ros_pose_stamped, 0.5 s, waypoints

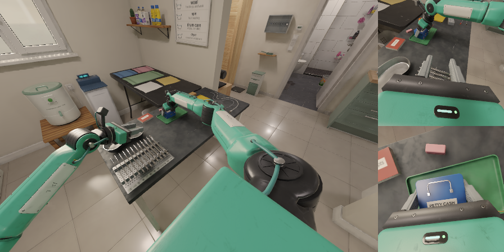R 845 -552 34, 48 -3 -88, -8 -100 0, 90. L 602 -207 228, 22 -89 -41, -97 -23 -2, 40. Camera 117 -63 614, 54 -54 -65, -71 -71 0
right_pose: {position: {x: 0.8449, y: -0.5524, z: 0.0337}, orientation: {x: 0.968, y: -0.037, z: 0.247, w: 0.007}}
right_gripper: {position: 0.0897}
left_pose: {position: {x: 0.6018, y: -0.2067, z: 0.2280}, orientation: {x: 0.653, y: -0.525, z: 0.432, w: 0.332}}
left_gripper: {position: 0.0402}

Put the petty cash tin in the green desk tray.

right_pose: {position: {x: 0.8448, y: -0.5523, z: 0.0281}, orientation: {x: 0.968, y: -0.038, z: 0.247, w: 0.007}}
right_gripper: {position: 0.0751}
left_pose: {position: {x: 0.6019, y: -0.2067, z: 0.2279}, orientation: {x: 0.653, y: -0.525, z: 0.433, w: 0.333}}
